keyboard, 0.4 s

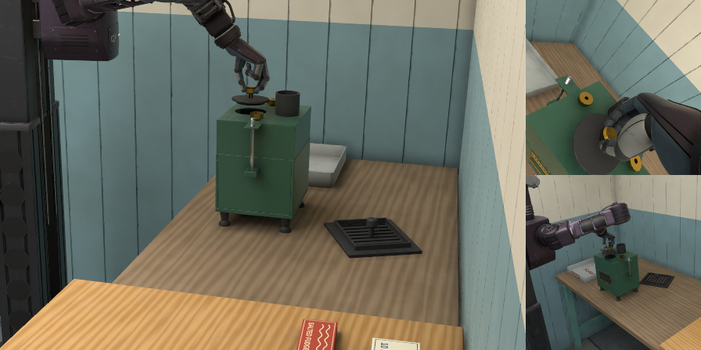R -18 375 1854, 0 100 0, 100 0 -1, 16, tips 13 25 105, 20 53 105, 5 53 106, -9 35 47, -18 35 43. Base. Camera 683, 1 30 95, 100 -3 0

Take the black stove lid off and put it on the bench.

> a21 r12 w77 q5 x15 thumb 0 5 -3 index -1 -3 -2 middle 0 -2 -1
